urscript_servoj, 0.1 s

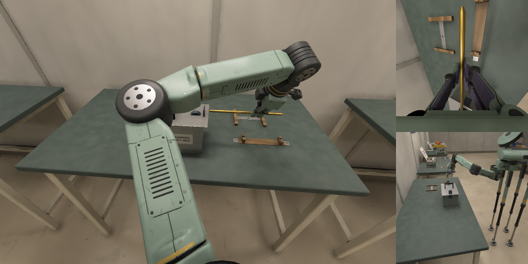R joints -50 111 77 102 96 94 19, 800 14 174, 43 23 -87, -84 -25 -48, 9. Torso joints 617. Base. Camera 235 30 516, 71 28 -65, 36 -93 0
servoj([-0.8702, 1.9318, 1.3507, 1.7815, 1.6825, 1.6329, 0.3301])
rq_move(236)
set_torso([0.617])
set_base([0.000, 0.000, 0.0000])

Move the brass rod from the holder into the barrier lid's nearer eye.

servoj([-0.9049, 1.9291, 1.3405, 1.7966, 1.6798, 1.6293, 0.3478])
rq_move(255)
